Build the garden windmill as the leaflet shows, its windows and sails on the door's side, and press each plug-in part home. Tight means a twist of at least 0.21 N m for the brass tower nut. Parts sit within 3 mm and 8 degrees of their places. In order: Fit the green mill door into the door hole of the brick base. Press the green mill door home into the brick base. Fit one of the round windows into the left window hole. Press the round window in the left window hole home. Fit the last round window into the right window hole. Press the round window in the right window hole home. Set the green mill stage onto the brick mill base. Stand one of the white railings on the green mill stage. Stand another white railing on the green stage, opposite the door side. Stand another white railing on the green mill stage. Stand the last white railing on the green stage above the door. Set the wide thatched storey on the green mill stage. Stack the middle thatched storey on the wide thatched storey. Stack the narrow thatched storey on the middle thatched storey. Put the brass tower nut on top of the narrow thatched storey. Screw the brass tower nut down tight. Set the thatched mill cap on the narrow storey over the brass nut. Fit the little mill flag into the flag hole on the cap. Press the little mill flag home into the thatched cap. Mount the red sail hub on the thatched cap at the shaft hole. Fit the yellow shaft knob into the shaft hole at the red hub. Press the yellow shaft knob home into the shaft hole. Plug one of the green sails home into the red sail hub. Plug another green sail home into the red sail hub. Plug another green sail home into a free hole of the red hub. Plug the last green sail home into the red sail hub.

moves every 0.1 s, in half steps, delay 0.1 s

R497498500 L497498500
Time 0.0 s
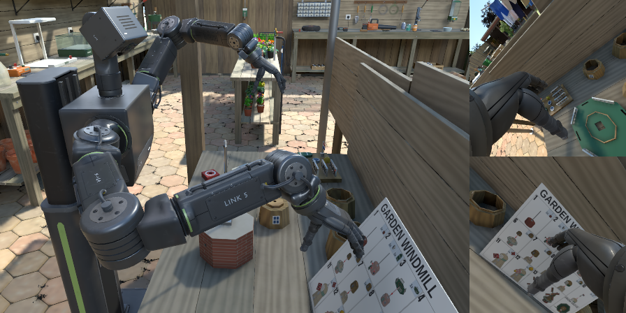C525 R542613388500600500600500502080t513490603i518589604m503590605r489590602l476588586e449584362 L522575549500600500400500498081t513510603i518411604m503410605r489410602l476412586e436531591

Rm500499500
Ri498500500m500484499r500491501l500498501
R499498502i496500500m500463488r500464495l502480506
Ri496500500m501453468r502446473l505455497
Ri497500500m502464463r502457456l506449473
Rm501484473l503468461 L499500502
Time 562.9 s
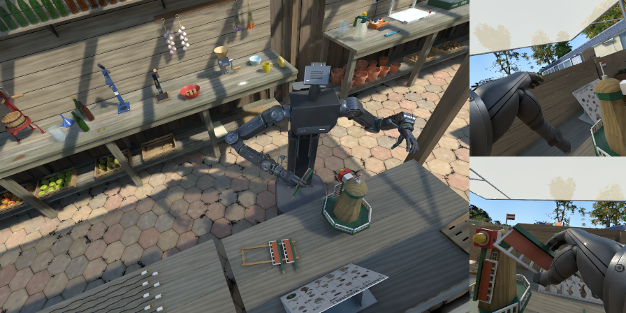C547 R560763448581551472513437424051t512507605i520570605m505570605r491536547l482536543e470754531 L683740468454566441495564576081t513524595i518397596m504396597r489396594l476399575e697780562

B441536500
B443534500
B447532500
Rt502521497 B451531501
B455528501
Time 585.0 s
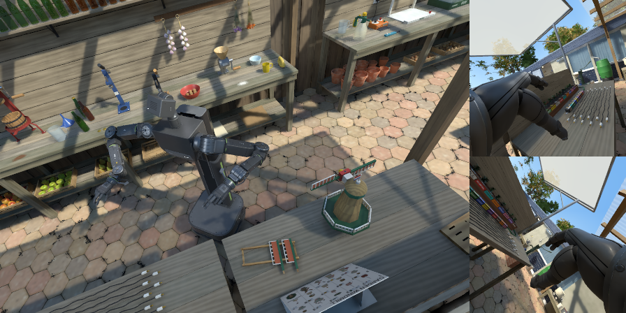C547 R266772443451566443492432427067t513499605i520579605m505579605r491534555l482533550e266739554 L441740407435566464525564573081t512511603i520411604m506410605r491466556l482468551e507756500

L518466501484490509500t500489501m500512500e500492520
L530438499471484518500t500492501i500508501m500506501e481548515
L543414498458476523500t500494500i500504500m500506500e463590506
L550402495451472527500t500497500i500503500l500499499e462586499
L552400494448468530500t501493501i500505500m500505500r500500498l501499498e469566499
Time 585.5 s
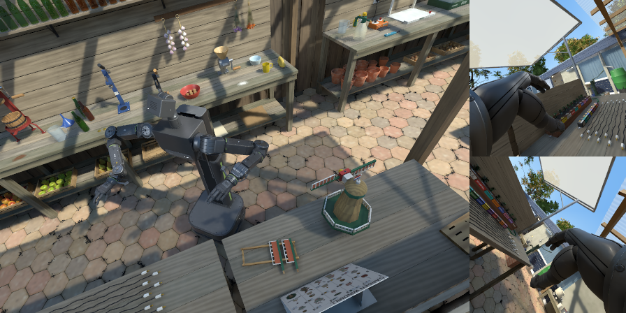C547 R266772443451566443492432427067t513499605i520579605m505579605r491534555l482533550e266739554 L446729406433552447511578562068t512501604i520421605m505420605r491466556l482468551e507755504

L554408493450464529500t500499500i501500500m500501500r501500500l501500500e472552495
L553422496451460528500t500501500i500499500r500500501e449582475
L553436496456456529500i500498500r500500501
L550454495460452529500
L549470491466448531500
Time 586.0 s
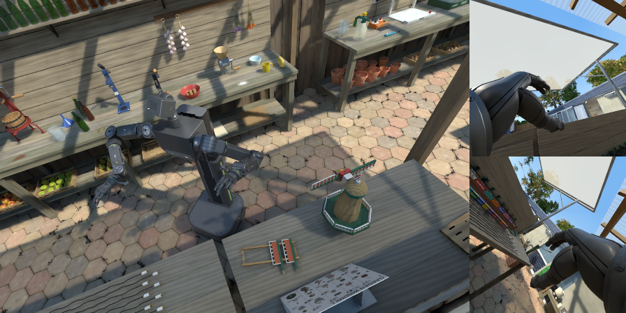C547 R266772443451566443492432427067t513499605i520579605m505579605r491534555l482533550e266739554 L458711404446516418481593531065t512499605i520422605m505422605r492466556l483468550e497772500

L548486489472444530500
L546498490476442530500
L547510492483440532500
L547520492490438531500e302544420
L548530489497438532500e301518427
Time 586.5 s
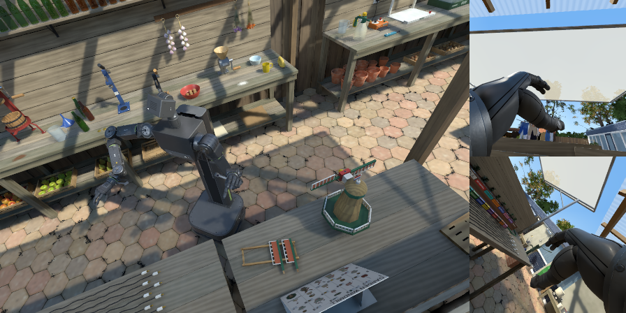C547 R266773443451566443492432427067t513499605i520579605m505579605r491534555l482533550e266739554 L469709401482491402454589500065t512499605i520422605m505422605r492466556l483468550e462797481

L547542488504438533500e307496437
L547552488511440534500e318478446
L545562488516442535500e335462454
L547570488520444535500e351450457
L546576486524448535500e370444460
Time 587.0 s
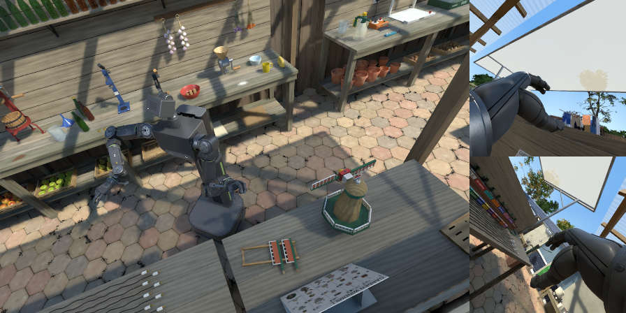C547 R266773443451566443492432427067t513499605i520579605m505579605r491534555l482533550e266738554 L480718398527497404438576480065t512499605i520422605m505422605r492466556l483468550e423797468

L535560491521462528500e410454470
L522538495e451470483
hold
hold
hold
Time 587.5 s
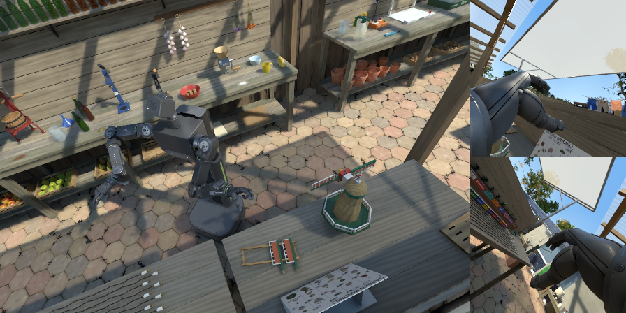C547 R266773443451566443492432427067t513499605i520579605m505579605r491534555l482533550e266738554 L485728396545512412432569475065t512499605i520422605m505422605r492466556l483468550e406789463

hold
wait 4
L505500502
hold
hold
hold
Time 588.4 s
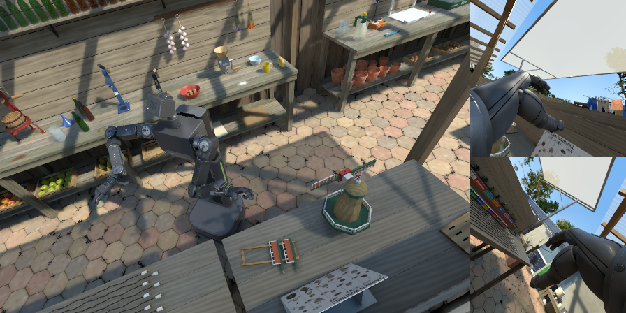C547 R266773443451566443492432427067t513499605i520579605m505579605r491534555l482533550e266738554 L486728396545512412432569475065t512499605i520422605m505422605r492466556l483468550e406789463

L510526498510498507500e505506506
L519556494519494513500e513514514
L528588490530492522500e527522521
L535608486536488527500e539526524
L539620485541488532500e555530524
L542624486543486533500e567530522
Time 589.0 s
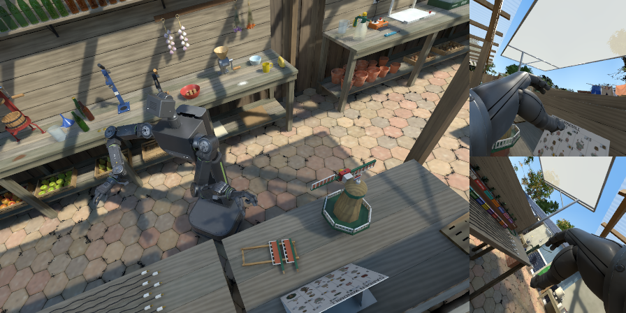C547 R266773443451566443492432427067t513499605i520579605m505579605r491534555l482533550e266738554 L489741395546529416426565482065t512499605i520422605m505422605r492466556l483468550e410792466

L542626486543486533500e579530519
L542626486543486533500e589526517
L541626484543486531500e596520514
L543626483543486531500e584510502
L543626483543486531500e559500485
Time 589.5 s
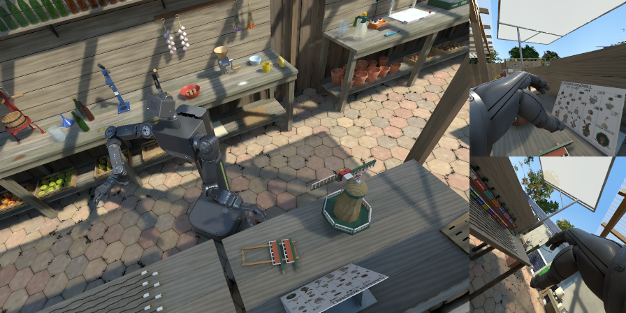C547 R266773443451566443492432427067t513499605i520579605m505579605r491534555l482533550e266738554 L497768392543562435414551491065t512499605i520422605m505422605r492466556l483468550e426798470

L543626483543488533500e525488463
L540626482543488533500
L540626482543488533500
L540626482543488531500
L543628483543488531500
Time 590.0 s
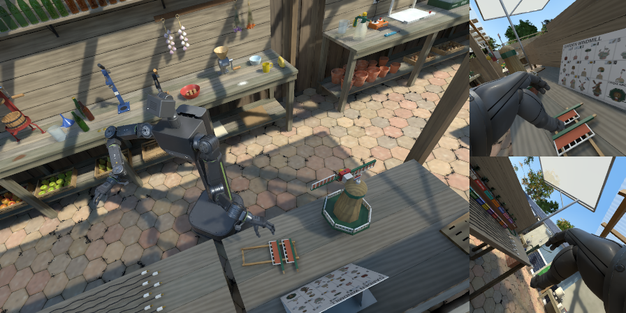C547 R266773443451566443492432427067t513499605i520579605m505579605r491534555l482533550e266738554 L506796388531587462405532496065t512499605i520422605m505422605r492466556l483468550e434796464

L543628483543486531500
L545624482541486532500e542450422
L537610485536488527500e534442419
L528590485529492524500e533442428
L516556491518496516500
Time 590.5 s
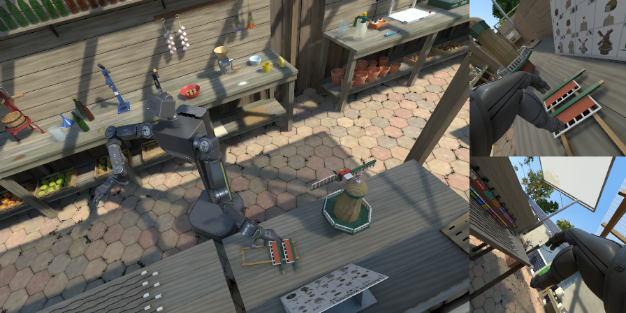C547 R266772443451566443492432427067t513499605i520579605m505579605r491534555l482533550e266739554 L514823385512599493401512492065t512499605i520422605m505422605r492466556l483468550e442788450

hold
hold
hold
hold
hold
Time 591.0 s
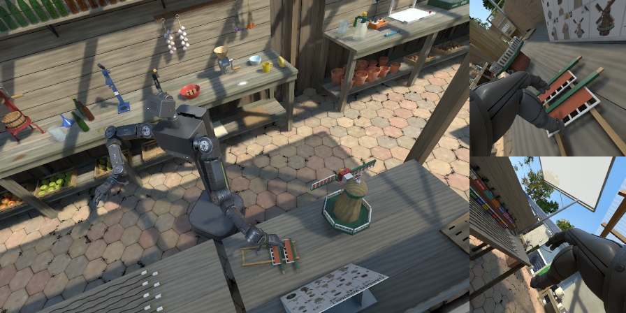C547 R266772443451566443492432427067t513499605i520579605m505579605r491534555l482533550e266738554 L516830384505600501401505491065t512499605i520422605m505422605r492466556l483468550e446783444

hold
hold
L498498501
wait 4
L501518502
L501536502
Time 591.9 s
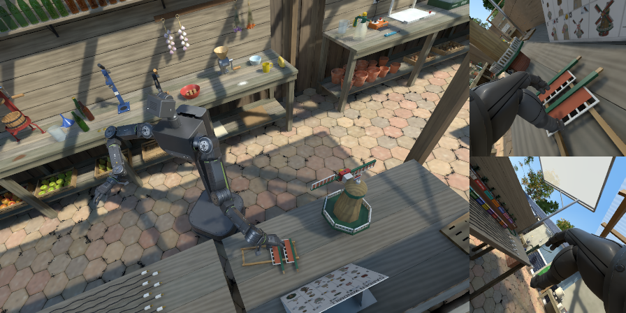C547 R266772443451566443492432427067t513499605i520579605m505579605r491534555l482533550e266738554 L515830384505600501401505491065t512499605i520422605m505422605r492466556l483468550e445783444

L501548502
L501550502
L501548502
L502542504499498498500
L502526504
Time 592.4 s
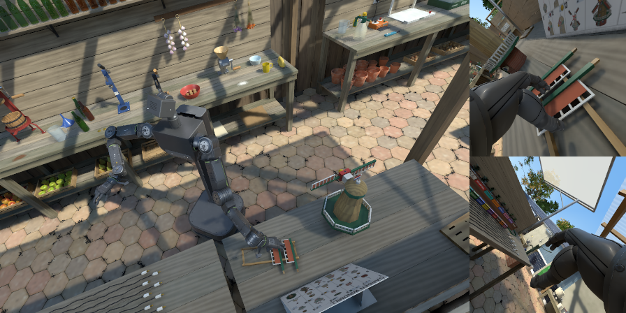C547 R266772443451566443492432427067t513499605i520579605m505579605r491534555l482533550e266738554 L515839384505600501401505491065t512499605i520422605m505422605r492466556l483468550e448783444

L501512502
hold
L501500502
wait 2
Lt500495500i500506500m500506500
Lt500489500i500512500m500512500
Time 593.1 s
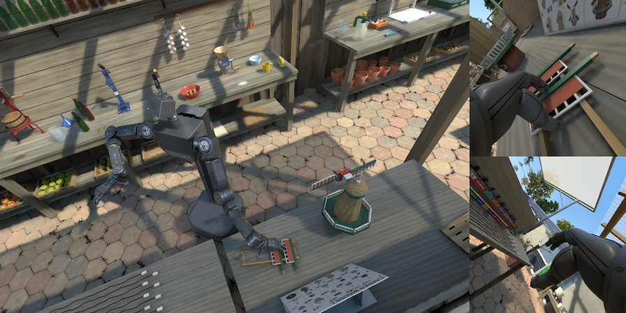C547 R266772443451566443492432427067t513499605i520579605m505579605r491534555l482533550e266738554 L516843384506600501401506491065t512499605i520422605m505422605r492466556l483468550e450783444

Lt500489500i500512500m500512500
Lt500499500i500501500m500501500
Lt501490500i500502500m500501500r500500498l500500498
Lt501481499i499506500m500505499
Lt501478497i499509499m500509498r500500497
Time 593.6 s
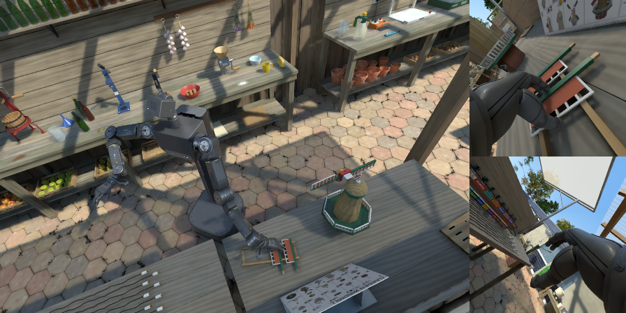C547 R266772443451566443492432427067t513499605i520579605m505579605r491534555l482533550e266738554 L516843384506600501401506491053t513495605i520429605m506429605r492466555l482467550e450783444

Li499510499l501500498
Lt501479497i499513499m499512498r500500498
Li499512499r500500498l501500498
Lr500500498l500500498
hold
Lm500511498r500500498l500500498
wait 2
L501470502r500499498l500499499
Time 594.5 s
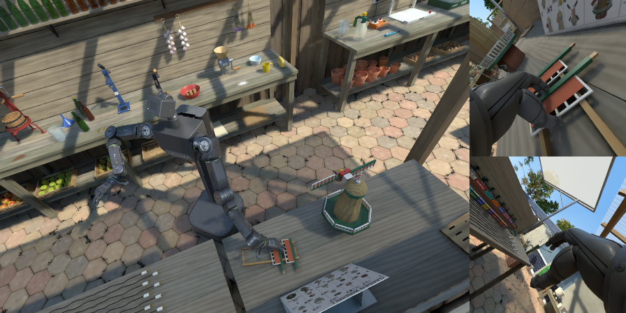C547 R266772443451566443492432427067t513499605i520579605m505579605r491534555l482533550e266738554 L516843384506600501401506491051t513493605i519429605m505429605r492467550l482467545e450783444

L500438500
L494404501497504493500
L486386502493508484500
L475374503489514470500
L468368501484518459500
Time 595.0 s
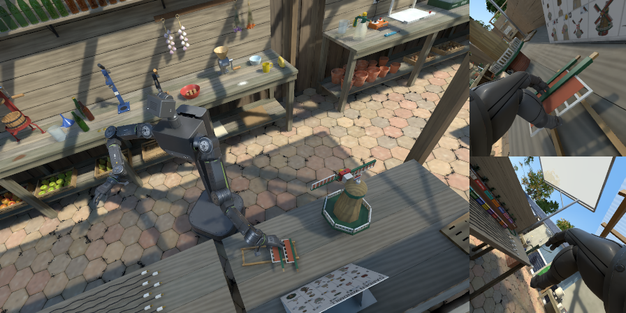C547 R266772443451566443492432427067t513499605i520579605m505579605r491534555l482533550e266739554 L515830384510600499401509492051t513493605i519429605m505429605r492466548l482466544e444785446

L463366501481520452500
L461364502481522447500r499499499l500499499
L459366501480524445500
L459366501481526443500
L461370500483528442500e516534565
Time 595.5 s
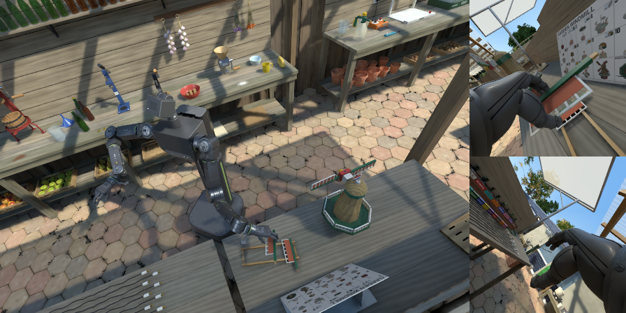C547 R266773443451566443492432427067t513499605i520579605m505579605r491534555l482533550e266739554 L509802384540590483409541503051t513493605i519429605m505429605r491465547l482466543e433792455

L461372500486530439500e563534572
L461380500487532438500e601528578
L461388500488534440500e599518569
L462394499490534439500e581510558
L462396499493534440500e559504548
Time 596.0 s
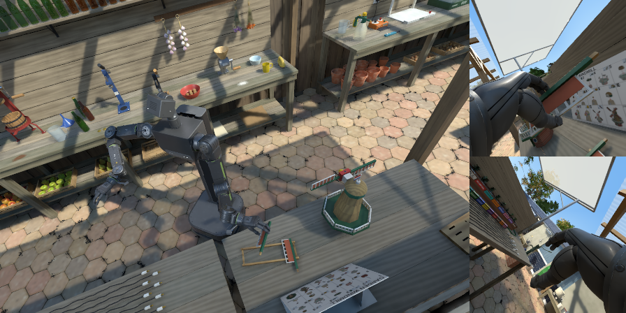C547 R266772443451566443492432427067t513499605i520579605m505579605r491534555l482533550e266738554 L501775383568564463436576514051t513493605i519429605m505429605r491465547l482465543e444798469

L464400499494536439500e559500544
L465402500494536439500e567494542
L467406500494536439500e581488543
L470410501497536440500
L471416500499538439500
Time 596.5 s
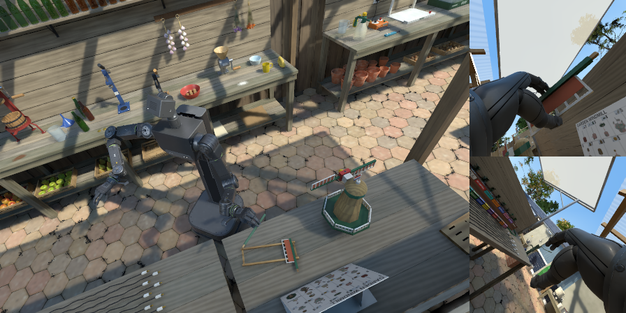C547 R266773443451566443492432427067t513499605i520579605m505579605r491534555l482533550e266739554 L494753382577530443478595521051t513493605i519429605m505429605r491465547l482465543e458798479

L471418500502538440500t500478497r500499500
L471420500502538440500
L472422502502538440500
L474424501502538442500e588444524
L474428501502538442500e578444518
